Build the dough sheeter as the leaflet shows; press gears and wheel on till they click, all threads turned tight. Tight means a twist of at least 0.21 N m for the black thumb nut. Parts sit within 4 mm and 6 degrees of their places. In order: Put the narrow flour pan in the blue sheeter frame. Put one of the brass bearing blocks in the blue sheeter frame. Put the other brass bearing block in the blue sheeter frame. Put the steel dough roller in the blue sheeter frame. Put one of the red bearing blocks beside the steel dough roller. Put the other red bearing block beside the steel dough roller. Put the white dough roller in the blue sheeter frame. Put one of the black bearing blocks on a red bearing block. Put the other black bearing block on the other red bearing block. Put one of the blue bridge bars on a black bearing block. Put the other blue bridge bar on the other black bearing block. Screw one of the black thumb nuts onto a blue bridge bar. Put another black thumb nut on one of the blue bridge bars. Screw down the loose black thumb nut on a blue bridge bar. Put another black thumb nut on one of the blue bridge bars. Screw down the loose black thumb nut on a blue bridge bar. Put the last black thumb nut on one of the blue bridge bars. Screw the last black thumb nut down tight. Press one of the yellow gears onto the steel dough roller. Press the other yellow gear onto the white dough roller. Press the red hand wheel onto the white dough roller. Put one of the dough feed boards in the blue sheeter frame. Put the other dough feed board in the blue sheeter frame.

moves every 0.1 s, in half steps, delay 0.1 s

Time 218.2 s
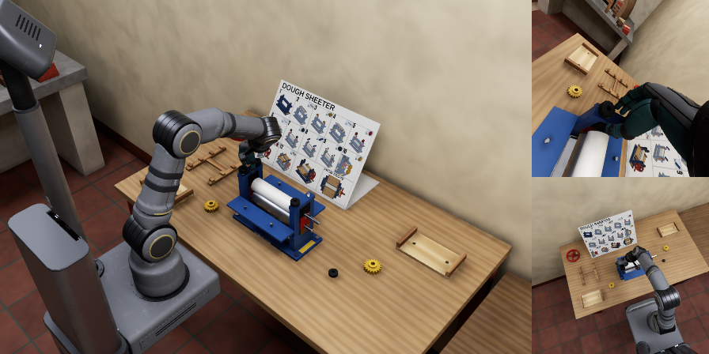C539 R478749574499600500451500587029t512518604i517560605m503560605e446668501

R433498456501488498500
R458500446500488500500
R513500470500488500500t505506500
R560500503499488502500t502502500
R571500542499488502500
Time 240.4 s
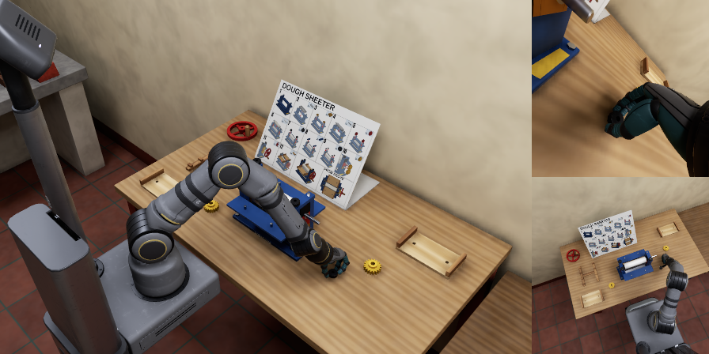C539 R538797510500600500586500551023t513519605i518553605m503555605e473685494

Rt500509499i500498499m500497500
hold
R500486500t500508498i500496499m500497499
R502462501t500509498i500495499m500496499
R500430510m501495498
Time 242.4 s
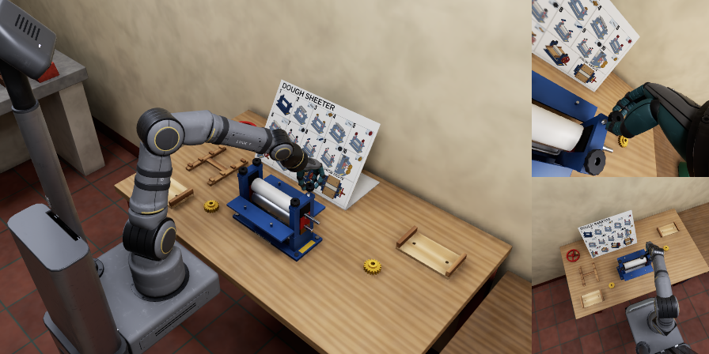C539 R522746545500600499586500551019t513522605i518552605m503554606e437665499

hold
hold
R501502498
hold
hold
hold
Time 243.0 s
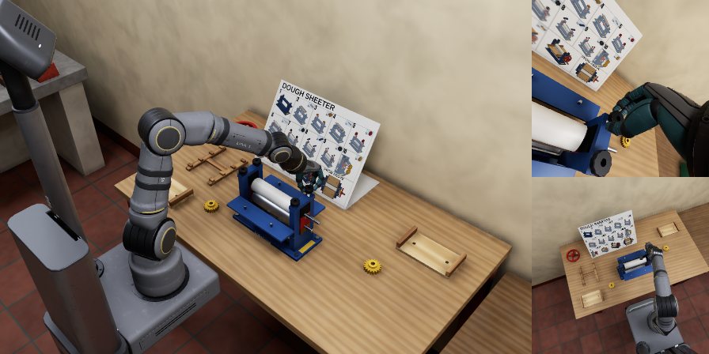C539 R522747545500600500586500551019t513522605i518552605m503554606e437665500

hold
R502502501501500498500
R502504501500500497500
R500506500
R500506500
R500508500
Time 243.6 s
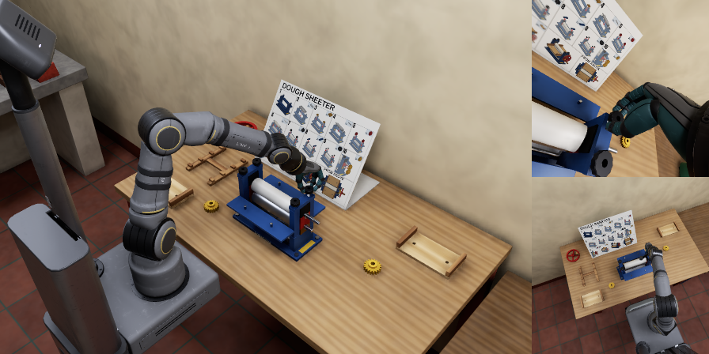C539 R522748545501600499586499551019t513522605i518552605m503554606e437665500

hold
R502508501
R501506498
R501504498t500514496m501493496
hold
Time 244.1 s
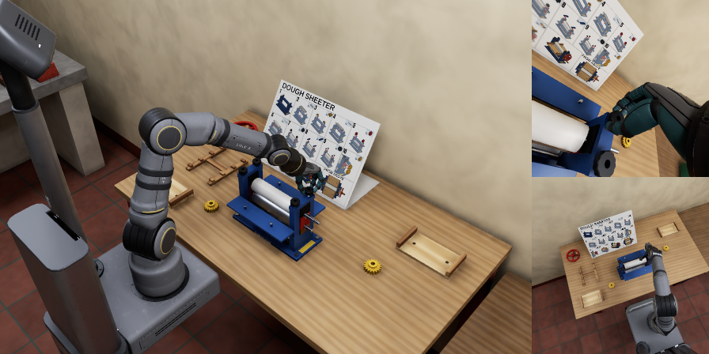C539 R522749545501600499586499551019t514522605i518552605m503554605e438665500

R501500498
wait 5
R501502498500534500500
R503504500500568500500
R503502500500596500500
R504500498498606499500
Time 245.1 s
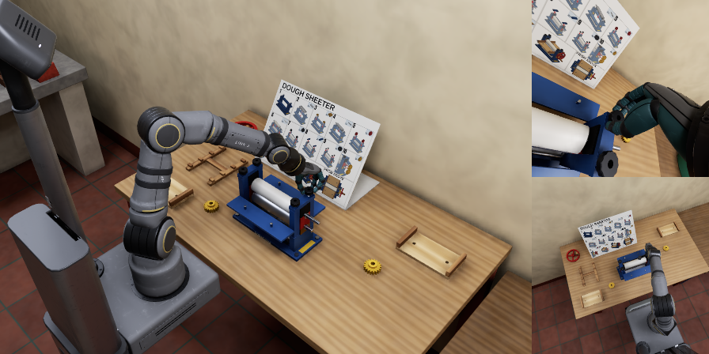C539 R522749545500600499595500532019t514522604i518553605m504554605e433668509

R504498498500608497500
R504498498500606497500t499510497i499494498m500494498
R504500498500578497500t500504499i500498499m500498499e477576586
R501500498498544499500t501500500i500501500m500501500
R501500498498516499500t500499500i500502500
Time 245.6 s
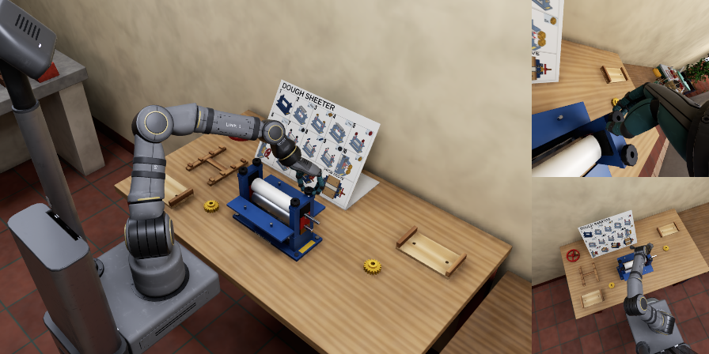C539 R523749545500600499593499464020t513521604i518553605m503555605e425682530

Rt501499500i500502500m500502500
R501500498t500498500i500502500m500502500
Rt500497500i500504500m500504500
Rt500497500i500503500m500502500
Rt500499500i500504500
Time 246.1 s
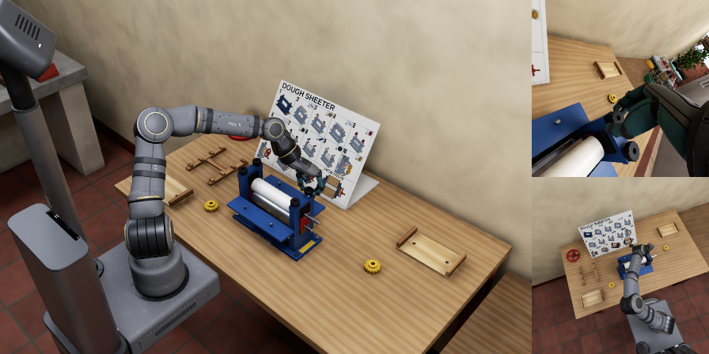C539 R523749545501600499592499460027t513519605i518557605m504559605e425683531

Rm500501500
R502500501
R515498514502498501500
R528496529503496500500
R515496534503492500500
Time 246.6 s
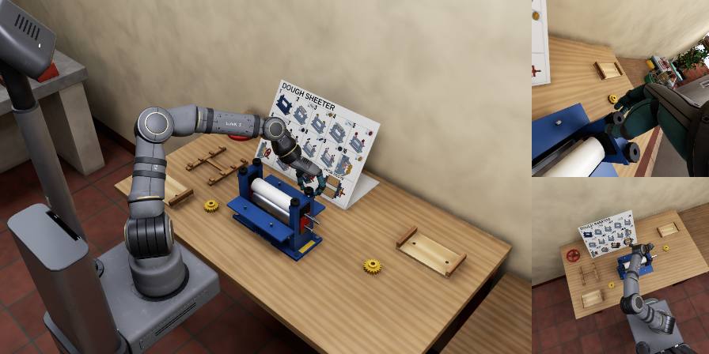C539 R524749547500600499592499461030t513518605i518560605m503560605e426684531

R487498523503490500500
R462498481502488501500
R457498437500486500500
R482500421500486500500
R510502437499488502500
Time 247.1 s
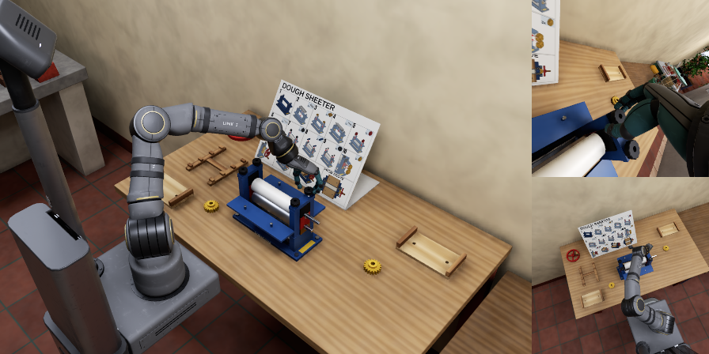C539 R520748543501600500595499469032t513518605i519563606m504562605e422678526

R532502494499488502500i499497500
R542500550500488500500i499499500
R522500577500488500500
R494500571501488498500t502502500
R472500517500488500500t504506500
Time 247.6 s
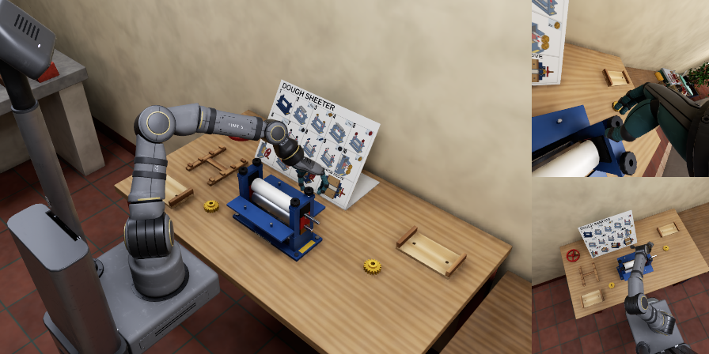C539 R524748549500600500597500478032t512516605i517560606m504560605e427680527

R462500461500486500500t501503500
R481498423500486500500t500501500
R505502421500488500500
R527502468499488502500
R537500528500488500500
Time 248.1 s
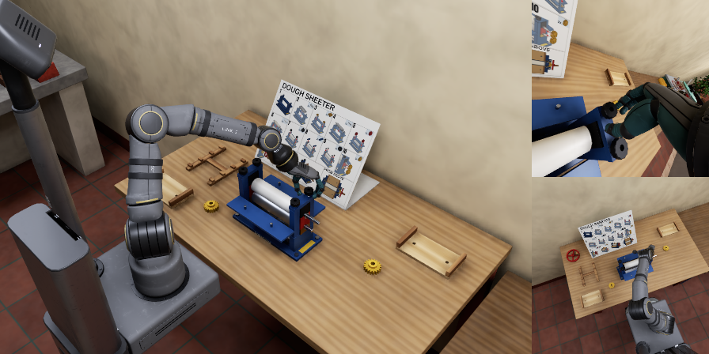C539 R522749539501600500599499487030t513519605i518561606m504561605e425673519

R523500573500488500500
R497500580500488500500
R476500542500488500500t505505500
R467500485500488500500
R480500434502488501500
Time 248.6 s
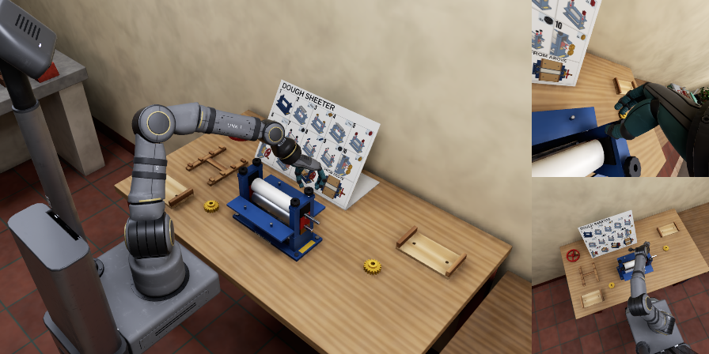C539 R521749549501600499600499496030t512518605i517560606m504560605e426674521

R503500414502488501500
R526502447500488503500
R535502497500488500500
R523500555500486500500
R499502584500488500500
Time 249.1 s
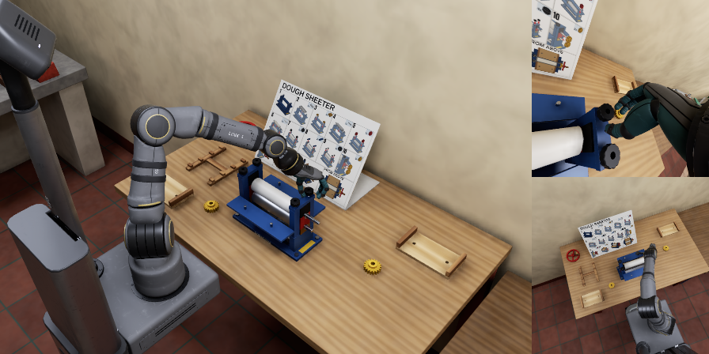C539 R525749542500600500600500505031t510517605i517560606m504560605e431670515

R476498562500488500500
R464500518500488500500t505506500
R478500453500488500500t502502500
R501500416500486500500
R527502428500488500500
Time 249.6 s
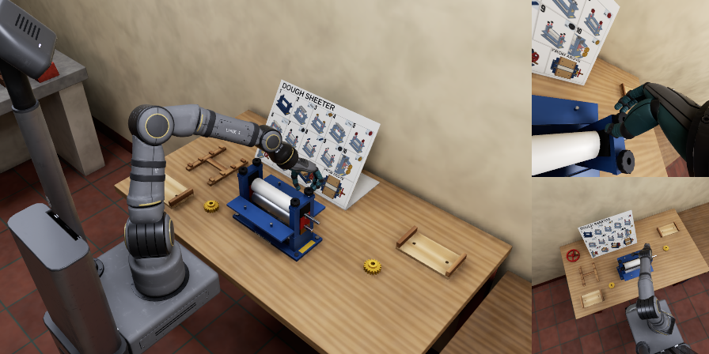C539 R520749544501600500599499515032t513519605i518562606m504564606e429668511

R539502469500488500500
R525500534500488500500
R503500578500488500500
R474500573500488500500
R460500543500486500500
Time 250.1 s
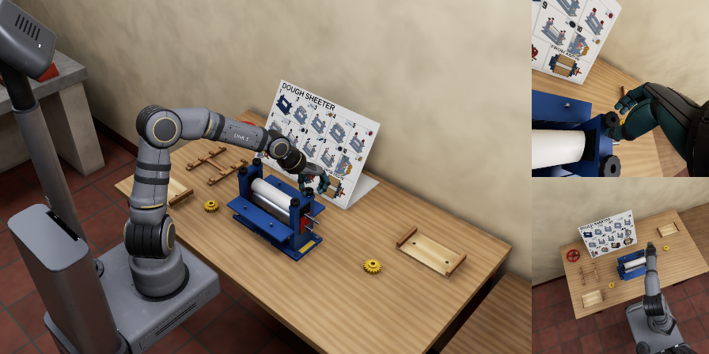C539 R523749548500600500597500523033t511515605i517560606m504560605e433669511

R474500478500488500500
R497500428502488501500
R527500422502488501500t500501500
R543500447500488500500
R532500507500488500500
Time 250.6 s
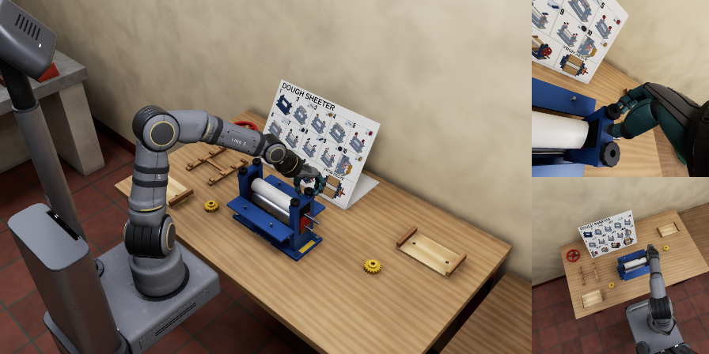C539 R523749540500600500595500532030t513518605i518561606m504561605e435665502

R508498562500488500500
R475502576500486500500
R452500559500486500500
R464500505500488500500t505506499
R490500450500488500500t502503499
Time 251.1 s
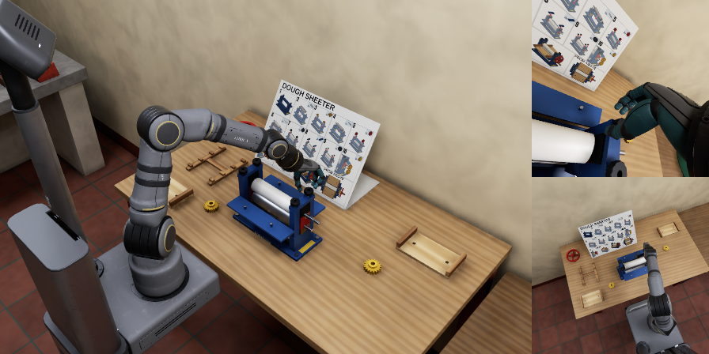C539 R519749550501600500591499541030t512518605i517560606m504560605e435666504

R527500425500488500500t500501500
R548500434500488500500
R536500479499488502500t500499500m500496499
R511500528500488500500m500499500
R493500545500490500500
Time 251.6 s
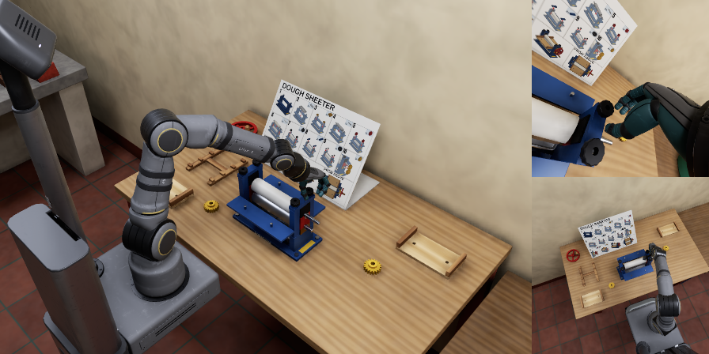C539 R525749541500600500587500549029t513519604i517560606m504560605e439665499

R490500533
hold
Rt501503500
Rt502504500
hold
R497500510t502505500
R489500532t502505500
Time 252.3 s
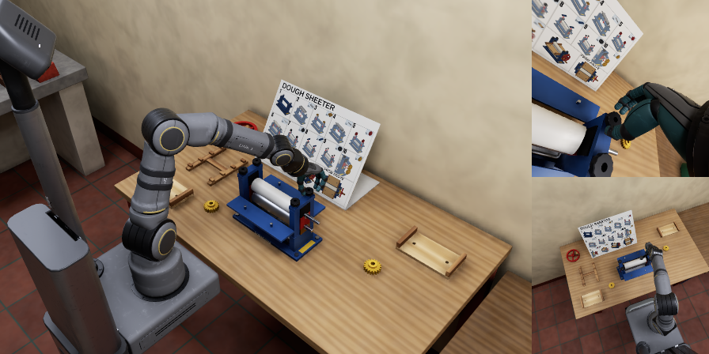C539 R523749545501600500586499551032t512516605i517560606m504560605e439666500

R478500539502500501500t503506500
R469500521t503506499
R477500480t501502499
R507500438t499498500
R537500428
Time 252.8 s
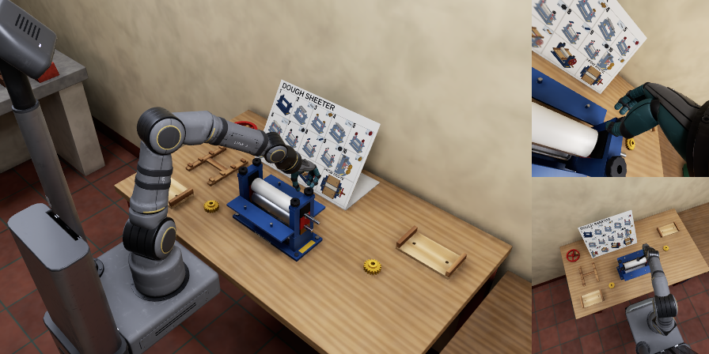C539 R519749547500600501586499551028t514521604i517560606m504562606e437665499

R554502448
R540500493
R508500549e504514541
R473500572e484508538
R451500558
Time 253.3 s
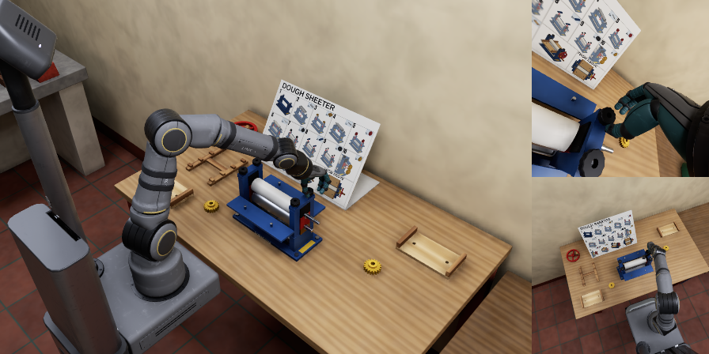C539 R524749546500600500586500551035t507513605i517560606m504560605e440666502

R455500519500500500500t506506500
R487500460
R520500430t501501500
R550500435
R549502472
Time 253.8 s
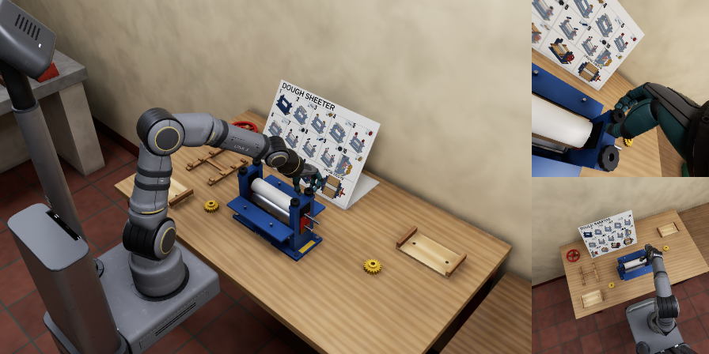C539 R522749542500600501586500551031t513519605i518563606m504561605e438665498

R525500527
R489500564
R457500570
R450500540
R470500487t505507499
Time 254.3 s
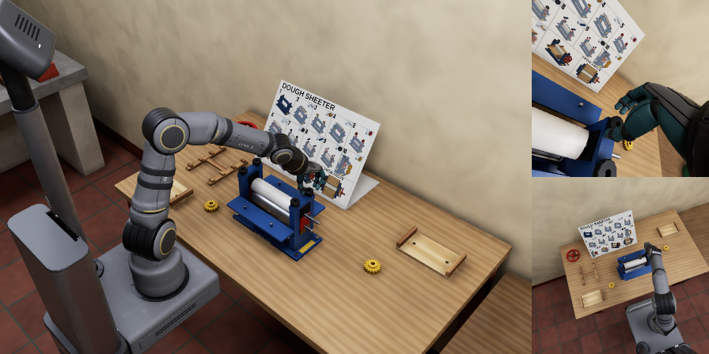C539 R520749549500600500586500551032t512516605i517560606m504560605e438666502

R505500441t501503500
R540500425t500501500
R553500450
R539500502
R505500549
